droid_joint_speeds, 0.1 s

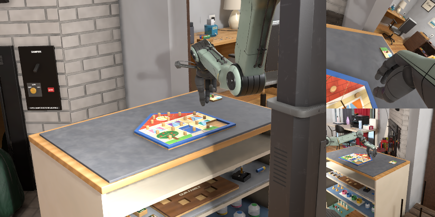R joints 14 8 93 -20 -71 34, 605 -178 76, 0 0 -100, 69 -73 -1, 19, tips 19 37 149, 31 75 151, 9 75 150, -13 48 80. Torso joints 797. Base. Camera -801 851 615, 82 -48 -31, -52 -85 -5

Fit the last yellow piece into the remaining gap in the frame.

[0.08, 0.62, -0.86, -0.37, -0.07, 0.76, 0.83, 0.000, 0.000, 0.000, 0.000, 0.000, 0.000, 0.000, 0.000, 0.000, 0.000, 0.000, 0.000, 0.000, 0.000, 0.000, 0.00]
